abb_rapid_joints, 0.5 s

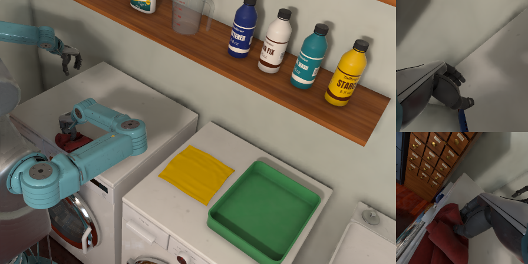R joints 96 10 -106 93 85 -37 1, 427 101 872, 0 0 -100, 11 99 0, 11, tips 15 31 124, 22 58 126, 4 55 127. L joints 119 47 -121 85 74 -50 56, 640 317 977, 1 0 -100, -99 -14 -1, 46, tips 15 -17 125, 21 -77 125, 4 -78 125. Torso joints 272. Base. Camera -278 -843 1982, 65 35 -67, 58 -81 14
T_ROB_R: MoveAbsJ [95.8,10.2,-105.7,93.4,85.4,-37.0,0.7], vmax, fine, tool0;
T_ROB_R: g_MoveTo 10.6;
T_ROB_R: Set_thumb [14.6,30.8,123.8];
T_ROB_R: Set_index [21.6,58.3,126.4];
T_ROB_R: Set_middle [3.8,54.6,126.6];
T_ROB_L: MoveAbsJ [118.9,46.7,-121.0,85.4,74.3,-49.8,55.8], vmax, fine, tool0;
T_ROB_L: g_MoveTo 45.6;
T_ROB_L: Set_thumb [15.1,-16.6,124.7];
T_ROB_L: Set_index [21.0,-77.0,125.2];
T_ROB_L: Set_middle [4.0,-77.5,125.1];
Set_torso [271.9];
Set_base [0.0,0.0,0.0];

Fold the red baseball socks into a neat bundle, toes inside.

T_ROB_R: MoveAbsJ [94.6,11.3,-106.4,93.7,84.8,-36.2,-0.1], vmax, fine, tool0;
T_ROB_R: g_MoveTo 0.0;
T_ROB_R: Set_thumb [17.1,49.5,117.9];
T_ROB_R: Set_index [20.0,39.5,120.0];
T_ROB_R: Set_middle [4.5,43.1,121.9];
T_ROB_L: MoveAbsJ [118.9,46.5,-121.0,85.1,74.5,-49.8,55.6], vmax, fine, tool0;
T_ROB_L: g_MoveTo 46.0;
T_ROB_L: Set_thumb [15.3,-16.3,124.7];
T_ROB_L: Set_index [21.0,-76.8,125.2];
T_ROB_L: Set_middle [4.0,-78.0,125.3];
